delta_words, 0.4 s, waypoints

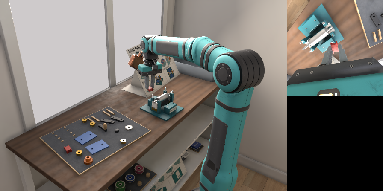R 40 598 1216, 0 100 -1, -89 0 -45, 20. Camera 740, 1 47 88, 100 -2 0

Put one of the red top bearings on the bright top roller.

R right 95 up 2 away 34 ccw 21 close 20
